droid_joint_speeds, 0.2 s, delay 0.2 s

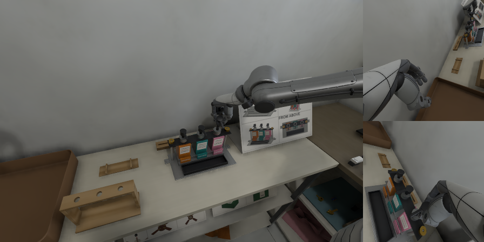R joints 92 91 -103 127 76 -32 30, 579 -312 167, -1 1 -100, 82 57 0, 0, tips 17 41 132, 19 53 132, 7 49 66, -11 47 60. L joints 111 105 -97 119 112 -55 -1, 545 414 328, 0 0 -100, -83 56 0, 40, tips 14 -23 134, 26 -79 135, 7 -79 135, -11 -43 71. Torso joints 693. Base. Head -16 39. Camera 136 -23 580, 75 -22 -62, -28 -96 0

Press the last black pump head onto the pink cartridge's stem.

[-0.06, -0.02, -0.01, -0.02, -0.08, 0.04, 0.04, 1.00, -0.007, 0.007, -0.007, 0.003, -0.006, -0.006, 0.000, 0.000, 0.000, 0.000, 0.000, 0.000, 0.00, -0.01, 0.00, -0.01, 0.00, 0.00, 0.00, 0.61, 0.000, 0.000, 0.000, 0.000, 0.000, 0.000, 0.000, 0.000, 0.000, 0.000, 0.000, 0.000, -0.001, 0.000, 0.000, 0.00, 0.00, 0.00]
